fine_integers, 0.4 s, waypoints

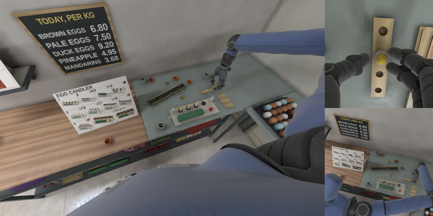R 716 -628 47, 0 0 -100, -100 -9 0, 28, tips 0 -26 176, 15 25 178, -15 24 178. Base. Head -14 56. Camera 126 -27 789, 54 -13 -83, -25 -97 0
71615,-62846,4720,23137,-21213,-16,2833,0,-2619,17631,1517,2487,17784,-1517,2440,17827,0,0,0,-2486,9798

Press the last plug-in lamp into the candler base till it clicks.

71554,-62809,4122,23154,-21227,23,1263,0,-1714,17637,1517,1575,17798,-1517,1677,17768,-5,-3,0,-2483,9795
